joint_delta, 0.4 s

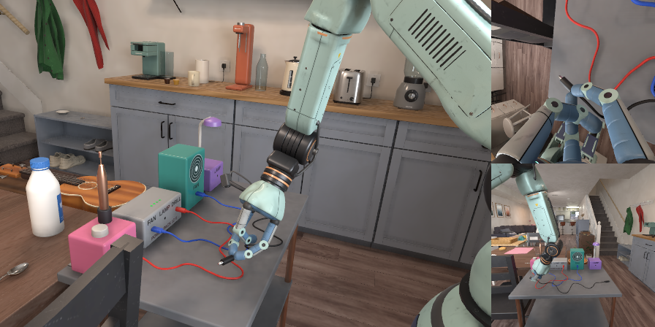R joints 41 37 120 67 46 22, 372 -151 69, 33 50 -80, -43 -67 -60, 12, tips 0 28 102, 7 1 144, -7 1 144. Torso joints 274. Base. Camera 242 441 471, 19 -92 -34, -97 -23 6

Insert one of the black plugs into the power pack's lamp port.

R494496494632441539499t500500500i488499493m514499492
